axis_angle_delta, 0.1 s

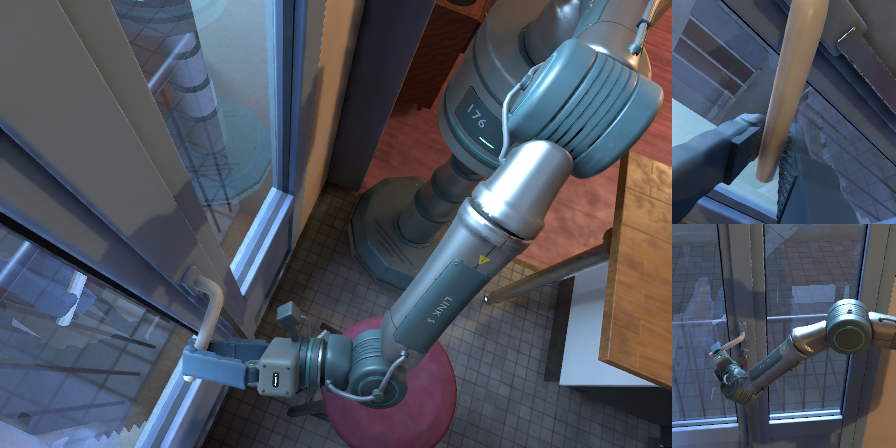R 863 58 1101, 73 -66 -17, -40 -22 -89, 16. Camera 792 161 1686, -32 -22 -92, -78 61 13

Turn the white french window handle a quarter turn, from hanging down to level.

position: 1.3 0.5 2.3; rotation: 0.45 -0.89 0.03 11.5; gripper: 0.0
